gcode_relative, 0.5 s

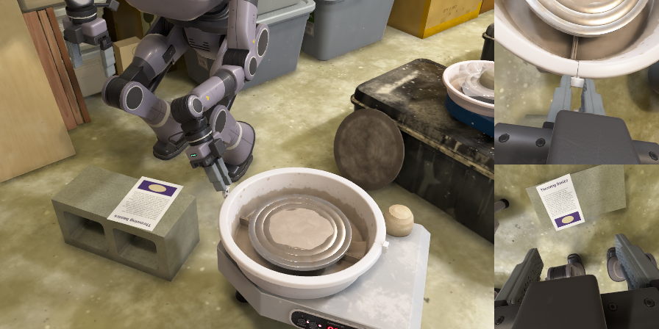R 468 45 646, 0 0 -100, 0 -100 0, 94. L 466 407 407, 7 48 -88, 100 0 8, 16. Camera 1287 916 1216, -70 -37 -61, -47 88 0

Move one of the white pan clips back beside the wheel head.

T2 G91 G1 X0.9 Y6.6 Z-5.9 A0.2 B3.4 C0.0 S0.2
